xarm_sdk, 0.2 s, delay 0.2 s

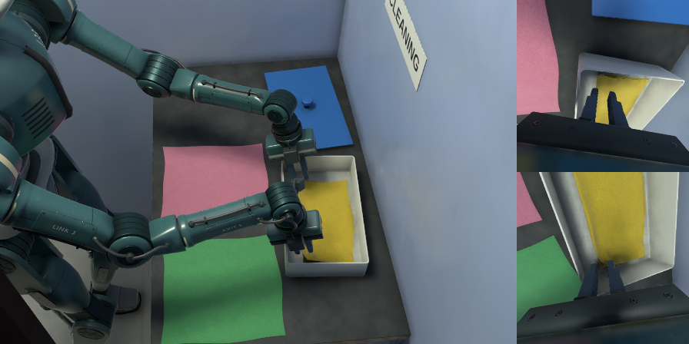R 635 -126 61, 25 7 -97, 97 3 25, 18. L 631 78 58, 26 -17 -95, 97 4 25, 18. Base. Camera 547 -782 1206, -1 60 -80, 100 2 0
right.set_servo_cartesian([635.0, -126.3, 61.4, 165.2, -3.2, 92.8])
right.set_gripper_position(140)
left.set_servo_cartesian([630.8, 78.1, 58.2, 165.1, 10.2, 89.6])
left.set_gripper_position(142)
base.move(0.0, 0.0, 0.0)

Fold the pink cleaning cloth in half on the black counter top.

right.set_servo_cartesian([593.2, -108.1, 122.1, 160.9, -5.0, 94.6])
right.set_gripper_position(237)
left.set_servo_cartesian([587.0, 96.9, 118.2, 161.2, 9.5, 90.1])
left.set_gripper_position(229)
base.move(-0.1, 0.0, 0.0)
